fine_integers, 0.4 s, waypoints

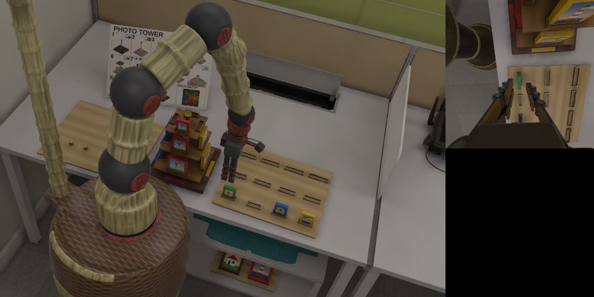R 455 -78 139, -1 1 -100, 96 27 -1, 30. Base. Camera -556 -586 1454, 60 33 -73, 56 -82 9
45497,-7768,13874,-18900,-24888,-58,3007,0,0,0

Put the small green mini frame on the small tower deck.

45567,-8874,10098,-19006,-24954,-1,3007,4,-1,-1
